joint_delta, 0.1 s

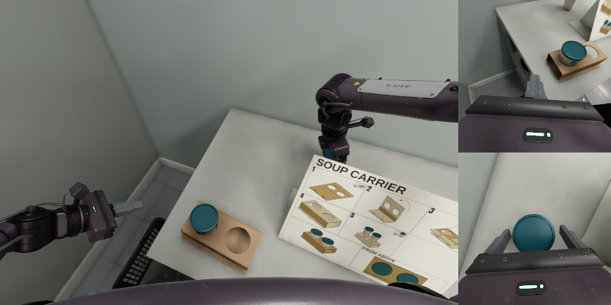R joints 97 39 -127 77 -73 -6 38, 536 -389 923, 1 -39 -92, -100 -2 0, 104. L joints 4 106 -56 130 5 13 -124, 357 238 969, 45 -65 -62, -82 -57 0, 0. Torso joints 806. Base. Camera 129 -3 1509, 59 -3 -80, -4 -100 0

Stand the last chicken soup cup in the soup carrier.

R487442478491458444547492 L500500500500500500500504 B500500500
